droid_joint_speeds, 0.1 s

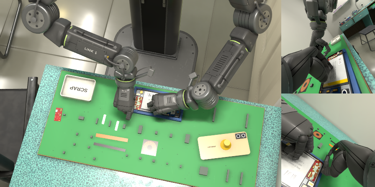R joints 46 18 -89 96 8 -73 91, 456 36 43, 3 12 -99, 100 0 3, 12, tips 14 22 90, 14 57 91, 5 38 53, -9 35 48, -18 35 43. L joints 7 31 -26 91 88 -56 -69, 420 103 38, 2 -39 -92, -30 88 -38, 0, tips 17 -37 67, 16 -34 102, 5 -36 63, -8 -34 55, -19 -33 50. Torso joints 899. Base. Camera 871 203 1462, -32 -10 -94, -22 98 -3

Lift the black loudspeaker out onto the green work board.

[0.14, -0.04, -0.07, -0.46, 0.15, 0.41, -0.06, 1.00, 0.000, 0.000, 0.000, 0.000, 0.000, 0.000, 0.000, 0.000, 0.000, 0.000, 0.000, 0.000, 0.000, 0.000, 0.000, 0.02, 0.12, 0.02, 0.30, -0.06, -0.04, 0.30, 1.00, 0.000, 0.000, 0.000, 0.000, 0.000, 0.000, 0.000, 0.000, 0.000, 0.000, 0.000, 0.000, 0.000, 0.000, 0.000, -0.006, 0.000, 0.000, 0.00]
